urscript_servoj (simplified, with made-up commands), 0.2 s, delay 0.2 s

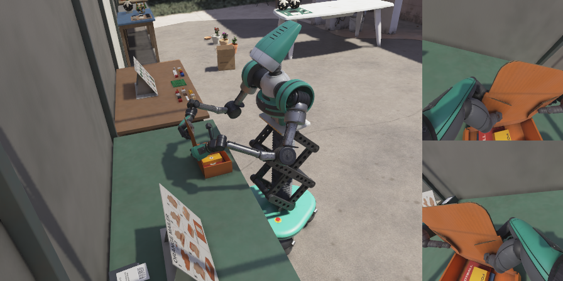R joints 28 18 -11 103 52 -70 44, 556 -72 168, -5 81 -59, 99 -3 -14, 3, tips 15 25 124, 23 44 123, 6 43 123, -10 40 60, -21 40 55. L joints 35 27 -20 98 63 -64 45, 567 73 166, -10 -81 -57, -99 1 16, 4, tips 17 -25 123, 20 -43 123, 3 -44 123, -12 -46 121, -28 -49 109. Torso joints 252. Base. Camera 950 1484 1122, -27 -81 -53, -93 37 -8
right: servoj([0.4969, 0.3196, -0.1922, 1.8001, 0.9127, -1.2279, 0.7688])
right: rq_move(247)
right: set_thumb([0.015, 0.025, 0.124])
right: set_index([0.023, 0.044, 0.123])
right: set_middle([0.006, 0.043, 0.123])
right: set_ring([-0.010, 0.040, 0.060])
right: set_little([-0.021, 0.040, 0.055])
left: servoj([0.6027, 0.4783, -0.3447, 1.7039, 1.0998, -1.1135, 0.7898])
left: rq_move(245)
left: set_thumb([0.017, -0.025, 0.123])
left: set_index([0.020, -0.043, 0.123])
left: set_middle([0.003, -0.044, 0.123])
left: set_ring([-0.012, -0.046, 0.121])
left: set_little([-0.028, -0.049, 0.109])
set_torso([0.252])
set_base([0.000, 0.000, 0.0000])

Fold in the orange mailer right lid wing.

right: servoj([0.4909, 0.3181, -0.1950, 1.7982, 0.9123, -1.2204, 0.7647])
right: rq_move(255)
right: set_thumb([0.017, 0.054, 0.113])
right: set_index([0.016, 0.027, 0.114])
right: set_middle([0.003, 0.029, 0.114])
right: set_ring([-0.010, 0.042, 0.056])
right: set_little([-0.021, 0.041, 0.052])
left: servoj([0.6012, 0.4783, -0.3491, 1.6970, 1.0925, -1.1140, 0.7842])
left: rq_move(255)
left: set_thumb([0.017, -0.024, 0.123])
left: set_index([0.021, -0.044, 0.123])
left: set_middle([0.004, -0.045, 0.124])
left: set_ring([-0.012, -0.047, 0.121])
left: set_little([-0.028, -0.050, 0.109])
set_base([0.000, 0.000, -0.0005])
